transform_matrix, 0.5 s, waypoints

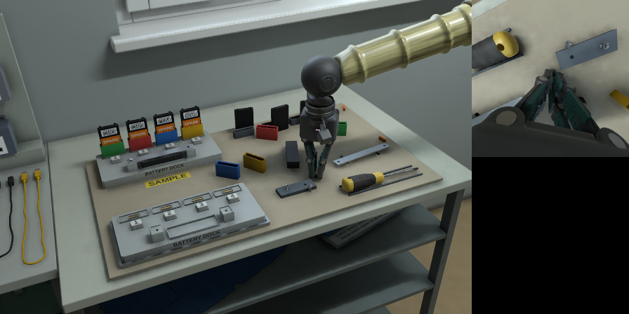R 682 -221 34, 0 0 -100, 84 55 0, 6. Base. Camera 71 503 667, 66 -52 -54, -64 -76 -5
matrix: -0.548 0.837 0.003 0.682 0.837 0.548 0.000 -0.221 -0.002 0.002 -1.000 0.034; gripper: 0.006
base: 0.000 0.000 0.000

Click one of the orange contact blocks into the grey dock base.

matrix: -0.533 0.846 0.003 0.684 0.846 0.533 0.000 -0.218 -0.001 0.003 -1.000 0.047; gripper: 0.000
